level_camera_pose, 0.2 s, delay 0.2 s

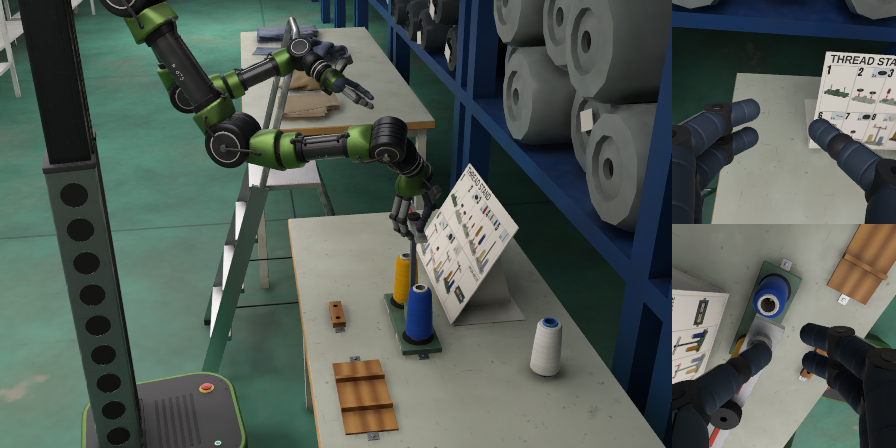R 159 745 1499, 2 100 0, -80 2 -60, 21, tips 0 -18 144, 12 20 147, -12 20 147. L 79 637 2101, 82 57 4, 6 -1 -100, 36, tips 0 27 146, 12 -26 146, -12 -26 147. Base. Camera 1802, -1 44 90, 100 2 0
R540686625502600500420502440021t500500500i500500500m500500500 L520659775582557504506499400036t500500500i500500500m500500500 B500500500

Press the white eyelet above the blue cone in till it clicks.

R539690625501600499420500440031t500490505
